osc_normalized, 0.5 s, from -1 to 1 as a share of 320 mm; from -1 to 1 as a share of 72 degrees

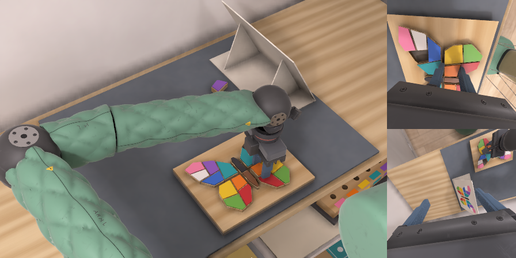R 666 -391 430, 0 0 -100, 0 100 0, 110. L 568 -123 51, 0 0 -100, -100 7 0, 34. Camera -71 392 1092, 59 -31 -75, -46 -89 0

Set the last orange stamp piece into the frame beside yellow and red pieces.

[0.000, 0.000, 0.000, 0.000, 0.000, 0.000, -1.00, -0.001, 0.000, 0.002, 0.001, 0.002, 0.000, 0.10]
